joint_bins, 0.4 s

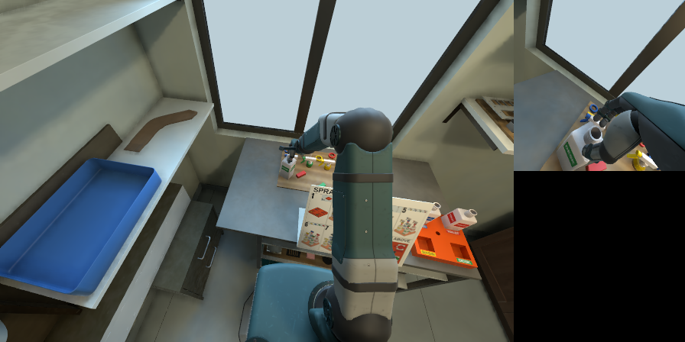R joints -11 43 100 -1 15, 667 143 156, 0 16 -99, 100 -1 0, 43, tips 15 18 125, 24 76 125, 6 76 126. Torso joints 671. Base. Camera 14 187 855, 60 11 -79, 19 -98 0

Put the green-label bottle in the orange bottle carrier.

128 130 127 126 128 63 128 134 128 128 122 128 128 122 128 128 128 128 128
